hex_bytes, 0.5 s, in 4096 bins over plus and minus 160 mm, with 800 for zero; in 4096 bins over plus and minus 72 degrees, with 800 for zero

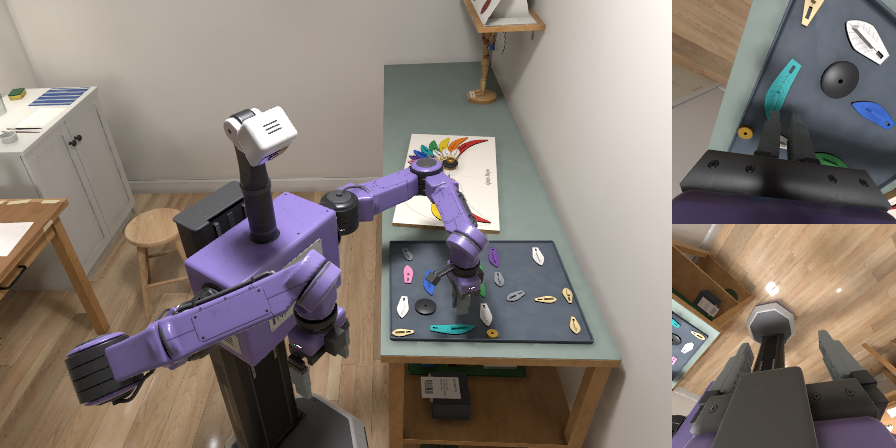R -71 741 584, 0 100 0, -61 0 -79, 94. L 252 972 944, 0 100 0, -22 0 98, 16. Base. Camera 1893, -4 59 81, 100 6 0

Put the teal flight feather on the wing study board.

8008008008008008000008347A091880B7FC88BD59800800800
